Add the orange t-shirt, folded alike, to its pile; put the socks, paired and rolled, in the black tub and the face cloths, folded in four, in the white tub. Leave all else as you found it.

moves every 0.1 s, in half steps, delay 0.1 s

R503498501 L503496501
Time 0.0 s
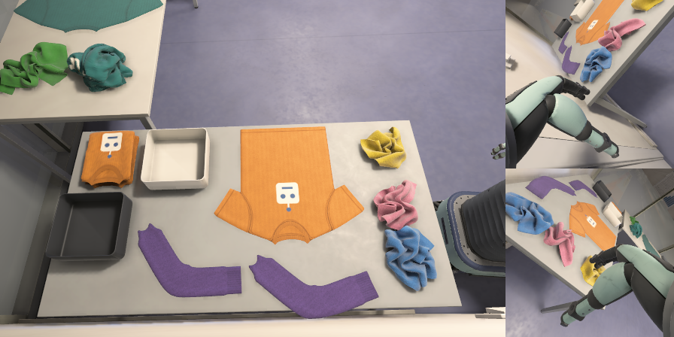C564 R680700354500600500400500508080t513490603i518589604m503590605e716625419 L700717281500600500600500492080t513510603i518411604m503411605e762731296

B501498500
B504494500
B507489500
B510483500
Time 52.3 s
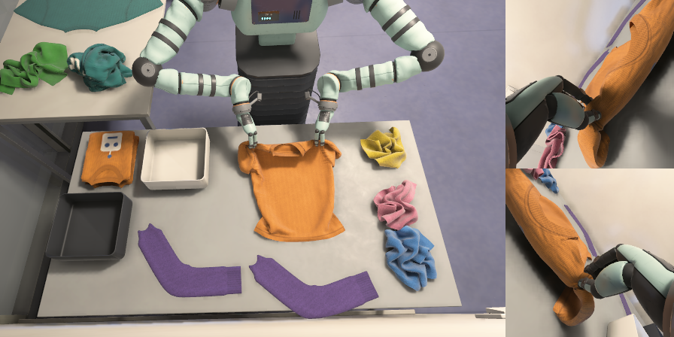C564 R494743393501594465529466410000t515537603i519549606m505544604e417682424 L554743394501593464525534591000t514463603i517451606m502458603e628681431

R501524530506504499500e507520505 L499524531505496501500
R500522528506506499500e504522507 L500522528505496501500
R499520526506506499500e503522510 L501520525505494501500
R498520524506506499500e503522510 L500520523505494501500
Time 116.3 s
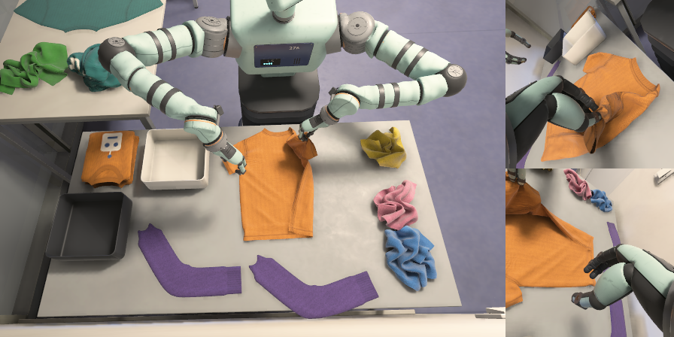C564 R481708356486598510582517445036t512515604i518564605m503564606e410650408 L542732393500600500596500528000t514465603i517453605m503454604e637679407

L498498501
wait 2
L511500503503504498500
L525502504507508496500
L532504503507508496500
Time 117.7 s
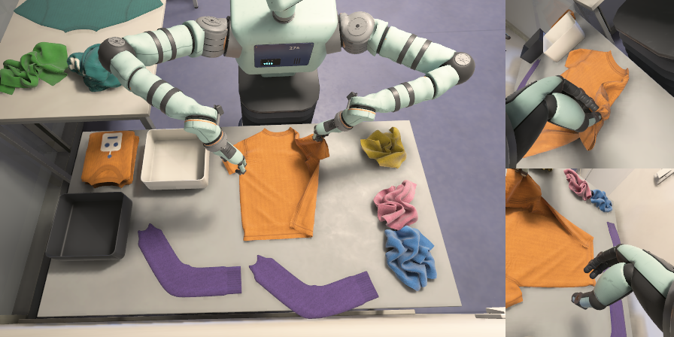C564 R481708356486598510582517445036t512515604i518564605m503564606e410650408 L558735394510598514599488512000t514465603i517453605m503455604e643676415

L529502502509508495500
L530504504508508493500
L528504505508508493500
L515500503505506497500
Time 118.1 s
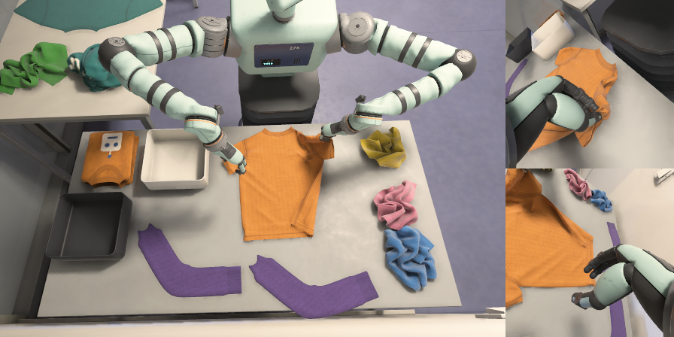C564 R481708356486598510582517445036t512515604i518564605m503564606e410650408 L564736395516597520599483504000t514465603i517453605m503455604e644675417

hold
hold
L499498503
hold
hold
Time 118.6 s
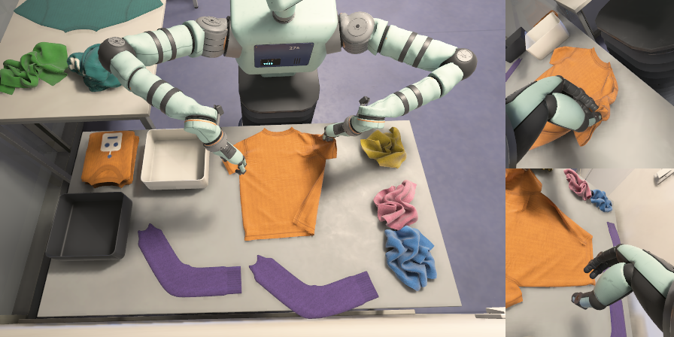C564 R481708356486598510582517445036t512515604i518564605m503564606e410650408 L566737395517596521598482502000t514465603i517453605m503455604e644675417

hold
L481498499498500497500
L460498495496502493500
L455498494496502493500e465502451
L456500495496500493500
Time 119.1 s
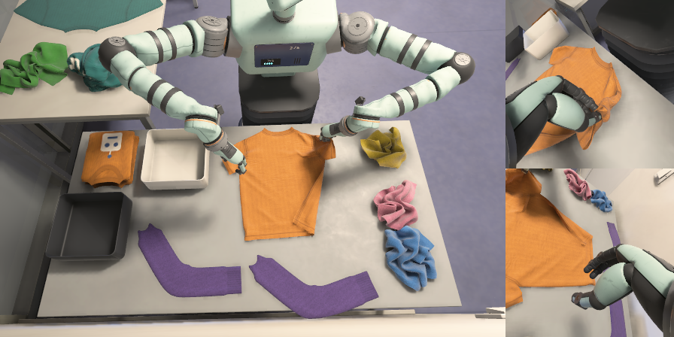C564 R481708356485598510582517445036t512515604i518564605m503564606e410649408 L560737394520596519598479501000t514465603i517453605m503455604e640676410

L456500495496500493500
L457502497496502493500
L460502498496502493500
L461502497496502493500
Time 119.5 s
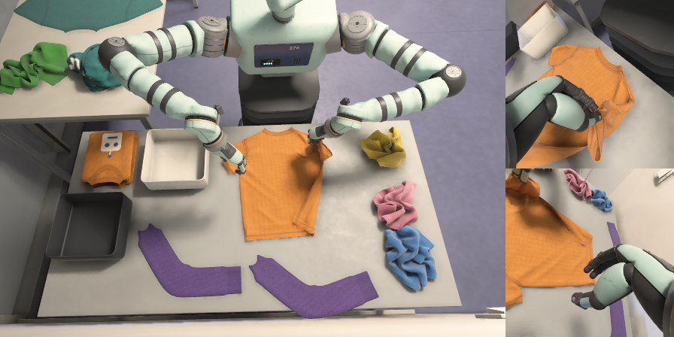C564 R481708356486598510582517445036t512515604i518564605m503564606e410649408 L552737393525595517597474501000t514465603i517453605m503455604e633676402

L461502497496500493500
L463504496496500493500
L464506498495502491500
L462506499494502490500
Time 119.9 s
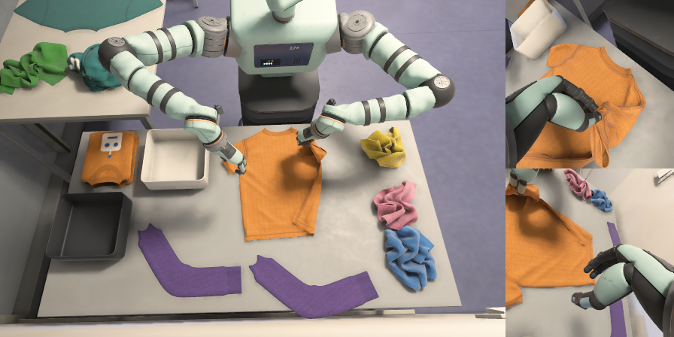C564 R481708356486598510582517445036t512515604i518564605m503564606e410649408 L543739391532594514595468501000t514465603i517453605m503455604e621677392

L465508499493500488500
L465510499493500488500
L465512499493502488500
L467514498493502488500
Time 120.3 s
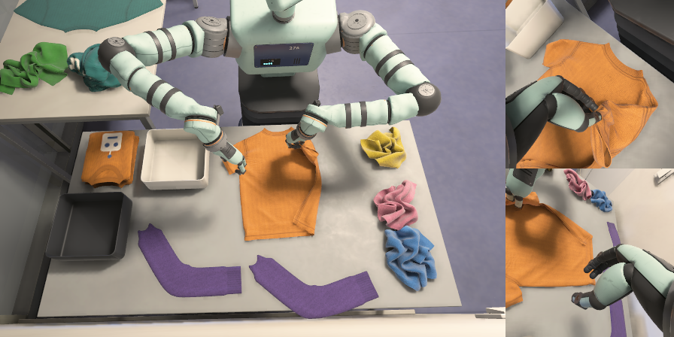C564 R481708356486598510582517445036t512515604i518564605m503564606e410649408 L535742391541591510591459502000t514465603i517453605m503455604e608676386

L469518499493500488500
L469518499493500488500
L469518499495502487500
L469520499495502487500
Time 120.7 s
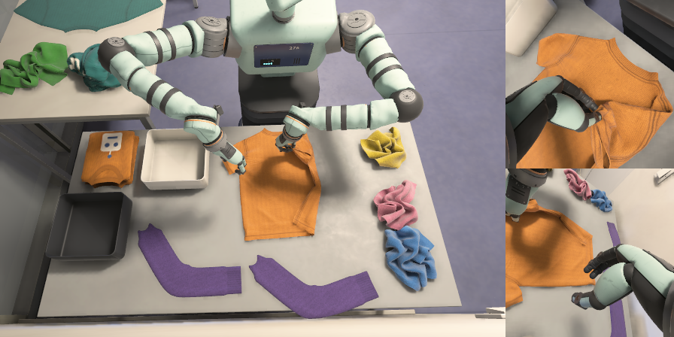C564 R481708356486598510582517445036t512515604i518564605m503564606e410649408 L528746390550587505587450504000t514465603i517453605m503455604e595676382

L472522500493500488500
L475520501494500490500
L485510502
L497502502497502499500
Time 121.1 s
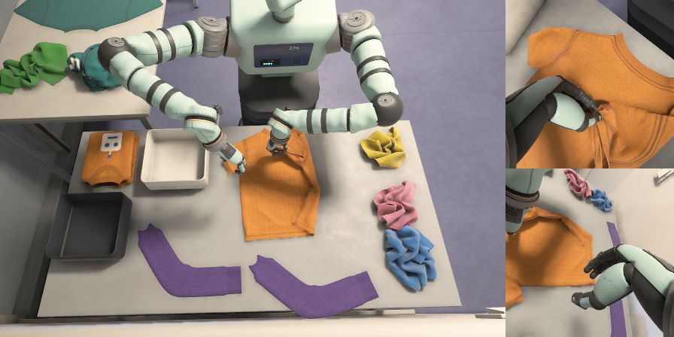C564 R480708356486599510582517445036t512515604i518564605m503564606e410649408 L522751389557582502582443505000t514465603i517453604m503455604e585677381

hold
hold
hold
hold
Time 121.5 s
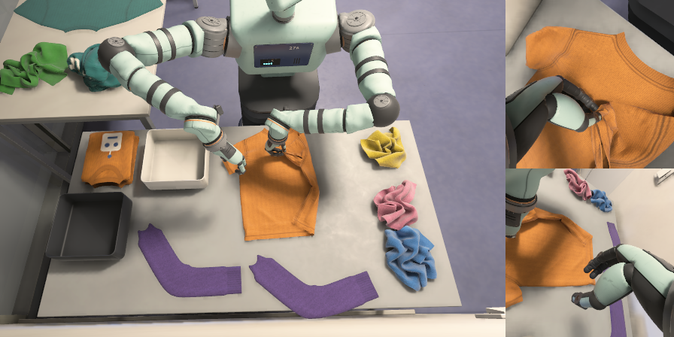C564 R481708356486598510582517445036t512515604i518564605m503564606e410649408 L522751389557582501582443505000t514465603i517453604m503455604e585677381

R534520483499502498500t500501500i500499500m500499500 L496500505501498502500
R564540463498504497500t501507499i500495499m500497499 L490502506
R575548457496506498500t500502500i500498500m500497500 L490504506500500504500
R573548458495506496500t501507499i500496499m500497499 L490502506
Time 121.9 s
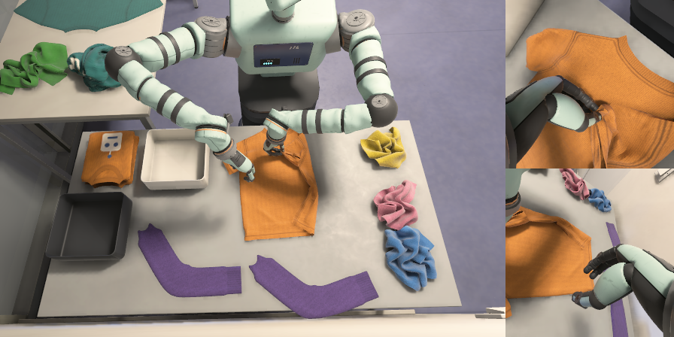C564 R491715349487599509581516443030t513519604i518561605m503562605e418652398 L520752390556583502583444505000t514465603i517453604m503455604e584678381

R570546462495506496500t501517496i499489498m500493498 L490502506499500505500
R565542465495504496500t500503500i500496500m500496500 L488502507
R562542467494504494500t500500501i500498501m500496501 L489502509500500504500
R560542468494506494500t500499501i500500501m500500501 L489502509500500504500
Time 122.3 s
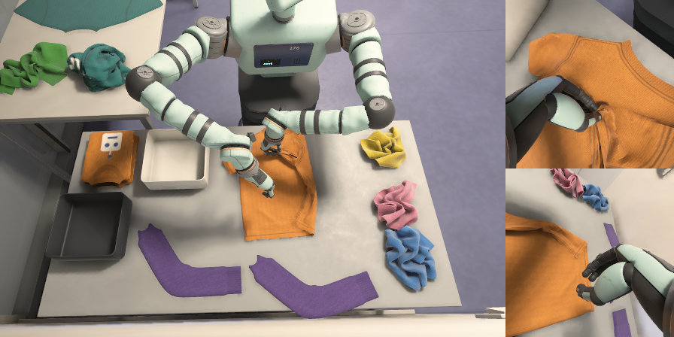C564 R505725341491599507579512440018t513526603i518555605m503557605e430658388 L517753391553585501584447506000t514465603i517453604m503455604e582680381

R557540470495506496500t500497501i500500501m500499500 L488502507500500504500
R552538470495506496500t500502500i500498500m500498500e558526472 L488502507500500504500
R549538472495506496500t501513496i500490497m500494498e552528477 L488504507
R546534476494506494500t500503501i500495500m500496500 L490502506498500504500
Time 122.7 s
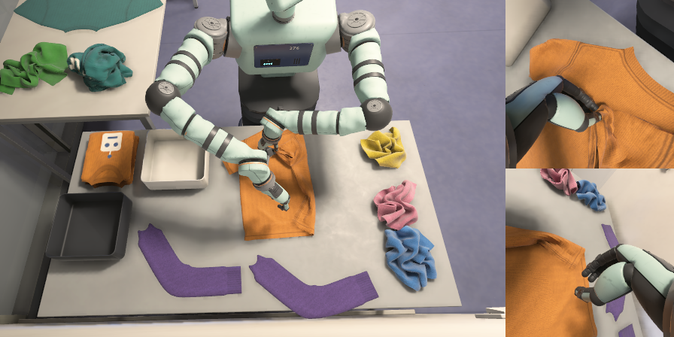C564 R517735334494600505577508436014t513527603i518553605m503555605e442664382 L514754392551586502586449505000t514465603i517453604m503455604e581682381

R539532480494504494500m500496500 L493500504
R536532482495504496500t499498502i500499501m500497501 L498498504
R533530486495506496500t500501500m500496500
R528530489495506496500t501508497i500494498m500498499
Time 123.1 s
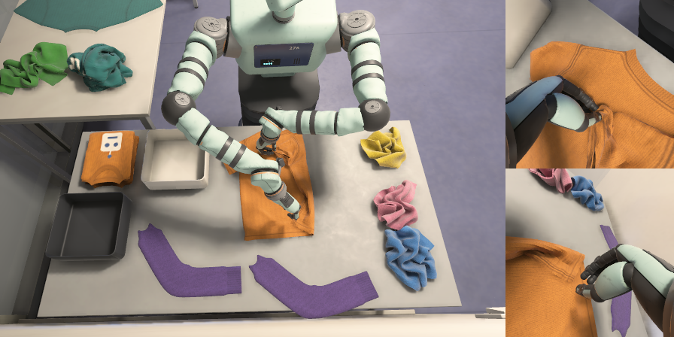C564 R525742329498600503574504433007t513529604i518549605m503550605e450670379 L513755392550587501586450506000t514465603i517453604m503455604e580682381

R523528492495504496500t502520492i499487495m501494497
R518526495495504496500t499502501i500497501m500496501
R514524497
R512522498t500497503i501498501m500498502
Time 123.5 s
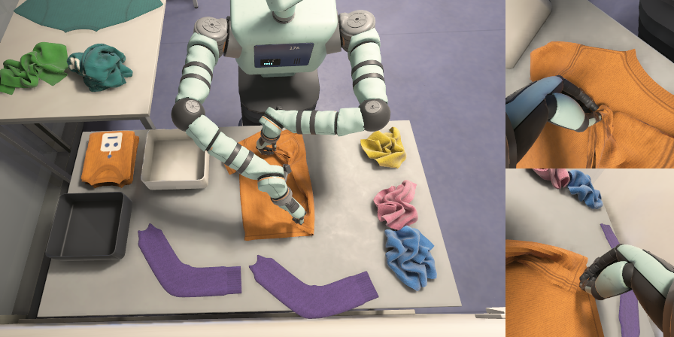C564 R529749327500600500573500431000t512535604i517545606m503545605e454675378 L513755392550587501586450506000t514465603i517453604m503455604e580682381

R512520498t500502501i500496500m500496500
R511520499t502514494i499489495m500494497
R509518499t504528485i498480490m501490494
R507516500t505531482i498478489m501490494
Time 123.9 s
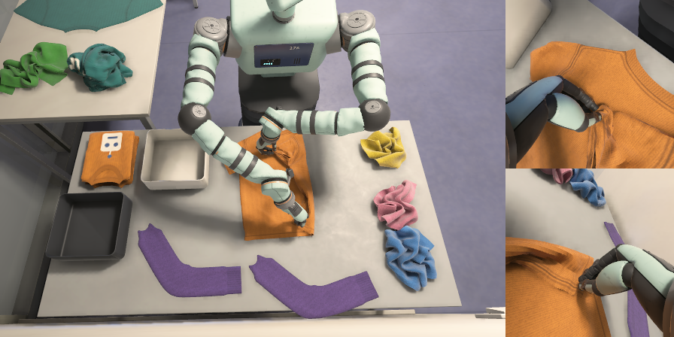C564 R532754326500600500573500431000t511537604i517542605m504541604e458680378 L513755392550587501586450506000t514465603i517453604m503455604e580682381

R505516501t504522489i498484493m500493497
R503512501t502512495i499490496m499496499
R501506502t503512494i499491496m500496498
Rt506525485i498483490m502491495
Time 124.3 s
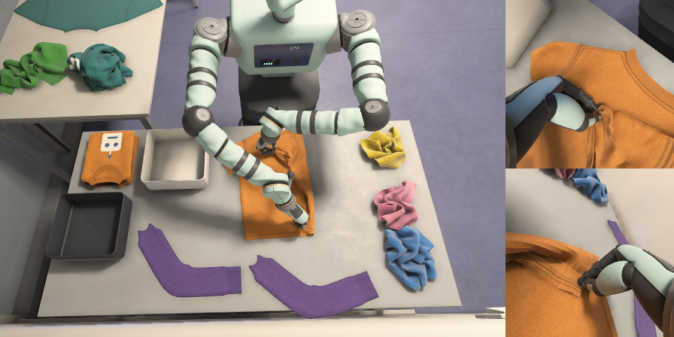C564 R532757325500600500573500431000t510539603i518539604m503541605e459682378 L513755392550587501586450506000t514465603i517453604m503455604e580682381

Rt507532479i496478486m502488493
Rt507531480
Rt507528482i497482488
Rt507525483
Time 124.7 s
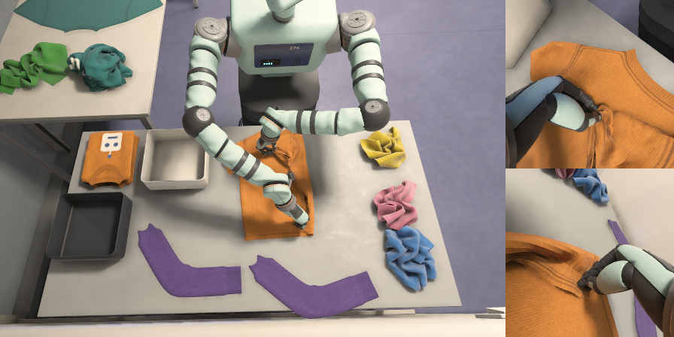C564 R532757325500600500573500431000t511546600i517534602m503541604e459682378 L513755392550587501586450506000t514465603i517453604m503455604e580682381

hold
R498498504
Rt506524483
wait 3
R500498496
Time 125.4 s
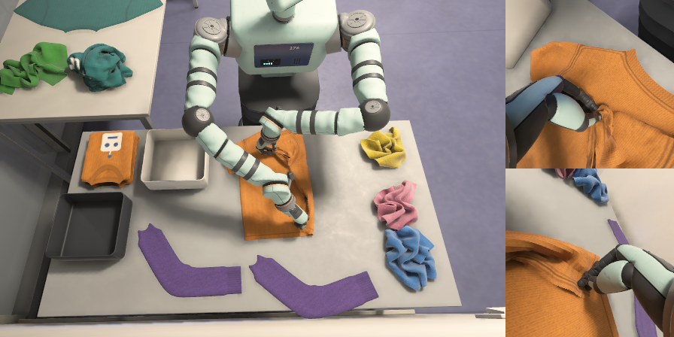C564 R532757325500600500573500431000t511546600i517534602m503541604e459682378 L513755392550587501586450506000t514465603i517453604m503455604e580682381

R498498488
R497498486
R497496486
R497496486
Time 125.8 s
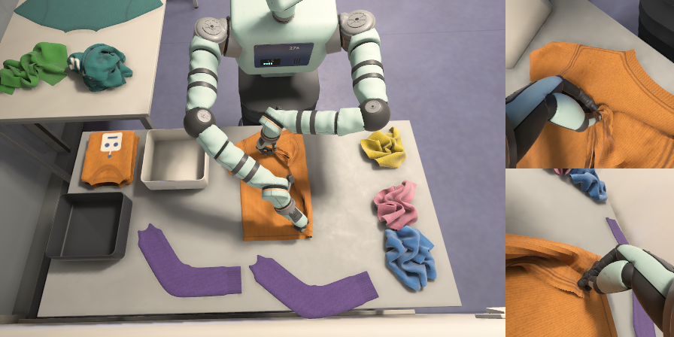C564 R531757322500600500573500431000t511546600i517534602m503540604e460684378 L513755392550587501586450506000t514465603i517453604m503455604e580682381

R498498488
R497498486
R498496485
R498496485
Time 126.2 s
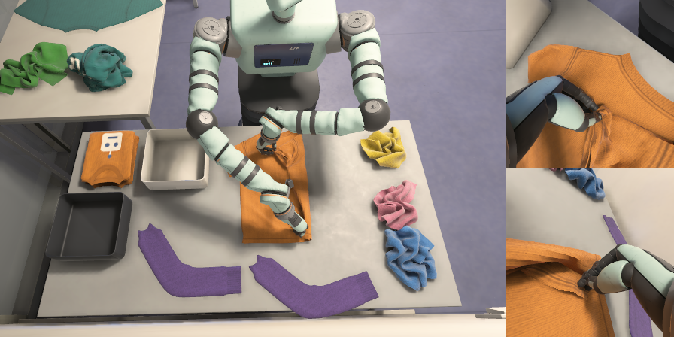C564 R531757318500600500573500431000t511546600i517534602m503540604e461687378 L513755392550587501586450506000t514465603i517453604m503455604e580682381

R498498488
R499498494
hold
hold
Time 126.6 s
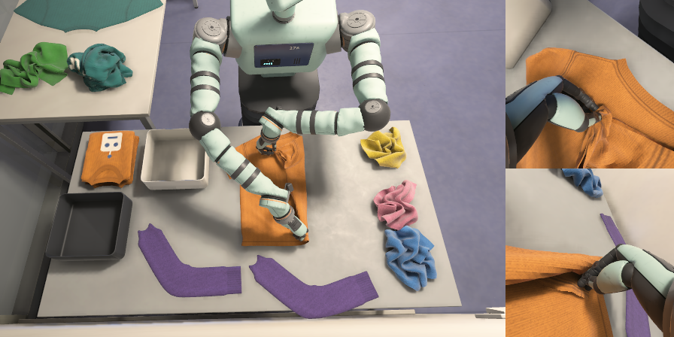C564 R530757316500600500573500431000t511546600i517534602m503540604e462688378 L513755392550587501586450506000t514465603i517453604m503455604e580682381

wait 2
R499484503e503488498
R498472504e501480497 L498496501t500492497i500507498m501501500
R498466504e496484498 Lt499500500i500501500m500497501
R498466504 L497496502t499506501i500497500m500495501
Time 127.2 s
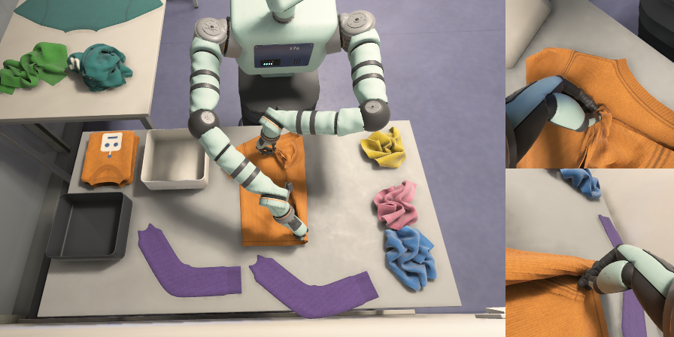C564 R530754316500600500572500431000t511546600i517534602m503540604e461684378 L513754392550587501586450506000t514465603i517453605m503455604e580682381

R495468503 L496496500t499511502i500492501m500490501
R495468503i497483489 L493494500t499508502i501495501m500495501
R496468505501500502500t505516490i498490493m502493495 L489490501t500509501i501493501m500493501
R493468504501498502500t503500500i500501500m501499499 L487482501t500502500i500499500m500499500
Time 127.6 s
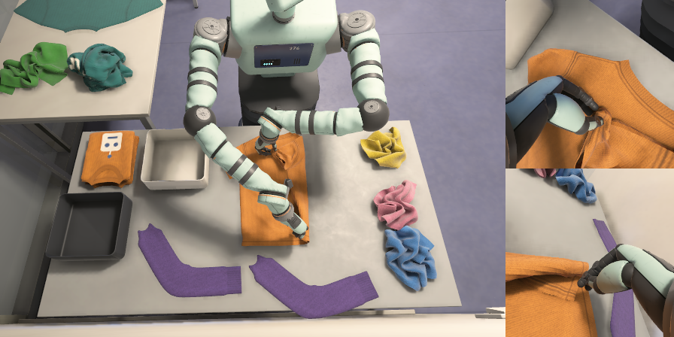C564 R529748316500600500573500431000t511546600i517535602m503540604e459680378 L512754392550587501586450506015t512474605i518447606m503447605e578681380

R491470508501496502500t501486504i501512502m500507501 L482474501t500504500i500496500m500496500
R489472509502496503500t499487504i502511503m498505501 L479470500t500500499i500500499m500500499
R489470509502498503500t499484504i502514504m499508501 L483466498t500504500i500496500m500496500
R488470511502498503500t499485504i503511505m499505501 L489466497t500501500i500499500m500499500
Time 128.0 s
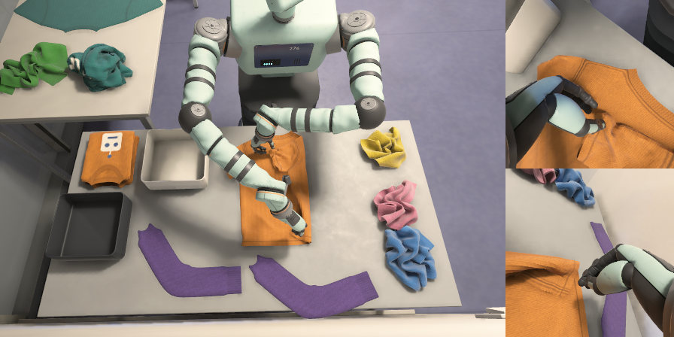C564 R527742317498600501574502433000t512546600i518536601m503544604e457676378 L508749392550587501586450506020t513477605i518444605m503444605e575677381

R485470513502498503500t499482504i503514505m499507502 L496468498499492503500t500503500i500497500m500497500
R483472514503496501500t498484504i504512505m499505502 L501468497499484505500t500502500i500498500
R483472514503496501500t498482504i503513504m500508502 L505468497499482505500t500502500i500498500m500498500
R481472515502498503500t500490502i501506501m501503500 L507470496499482505500t500502500i500498500m500498500
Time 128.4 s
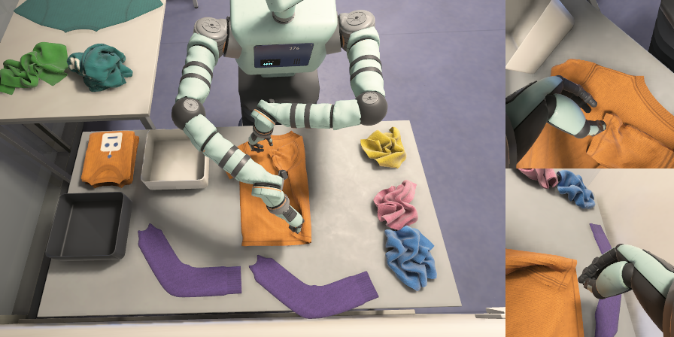C564 R523736319497600503575504435001t510534602i521547606m502549606e452672379 L507742391548588504587452513026t512480605i518441605m503441605e577672381

R479470519502498503500t501494501i499505500m501504500 L510468494499482505500
R477472520502496503500i498502500m500502500 L510468494499482505500
R476472523t501496501i499503500m500503500 L512468493496482505500
R474472524504498502500i499503500 L517468493496482505500t500501500i500499500m500499500
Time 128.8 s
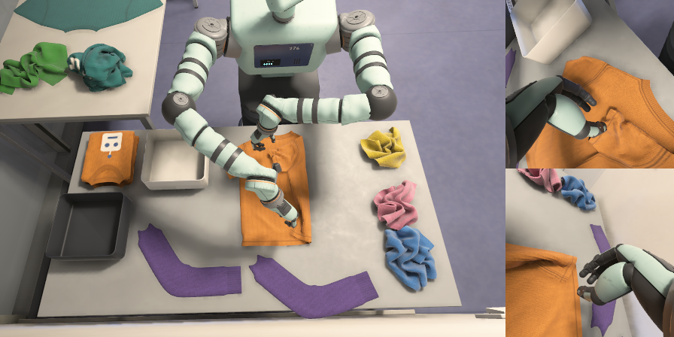C564 R518730323494600504577507436013t511527604i520552606m503553606e446668381 L509736389543590509586456525029t512481605i518440605m503440605e582667381

R472472523504496502500t501497501i499503500m500502500 L518468492499482505500
R473472525502496503500t501498500m500502500 L520468491499482505500t500502500i500499500
R471474526502496503500t501498500i499502500m500502500e473478513 L522468490498482504500
R468474528t501498500 L525468491498482504500i500499500m500499500
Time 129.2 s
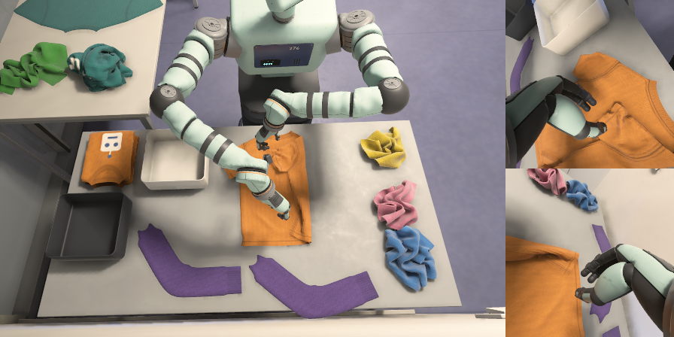C564 R513726327493600505578509438019t511524604i519555606m503555606e440665383 L512730387538592512584460537030t512482605i518439605m503439605e587663382

R467474531504498502500t501497500i499503499m501502499 L528468489499482505500
R465472532504496502500t501498500i499502499 L531466489499482505500
R465474532502496503500t501497500i499503500m500503500 L534468487498482504500
R463474533502498503500 L536468486498482504500t501501500i500499500m500499500
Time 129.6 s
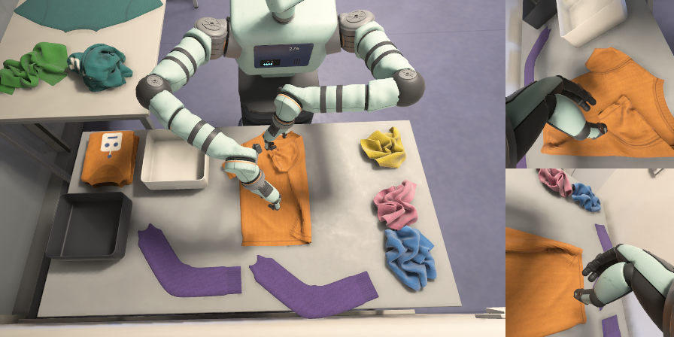C564 R504720334491599506579511440024t513521604i518558605m504557605e431659388 L519722384532593516579464550032t512483605i518438605m503438605e597657385

R462474534504498502500t500498500i500502500m500503500 L540466486497482506500
R460474535504496502500t500497500i500502500m500503500 L543466487497482506500
R458476536502496503500i500502500 L545466486498482504500t500501500
R457476538502498503500t500497500i500503500m500502500 L548466484498482504500t500501500i500499500m500499500
